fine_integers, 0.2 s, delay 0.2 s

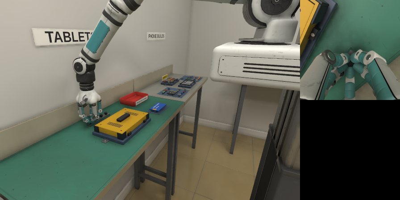R 687 108 27, 0 0 -100, 95 -31 0, 9, tips 0 -12 146, 13 -3 146, 7 11 145, -7 10 145, -11 -3 145. Base. Camera 105 640 401, 43 -83 -35, -89 -46 1
68661,10782,2694,25453,18379,14,904,0,-1196,14557,1252,-315,14613,746,1085,14513,-714,1018,14533,-1134,-324,14550,0,0,0

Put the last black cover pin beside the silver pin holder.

68596,10732,2719,25452,18377,21,1027,0,-1285,14553,1307,-366,14597,751,1054,14482,-725,1137,14547,-1251,-328,14562,-5,7,0
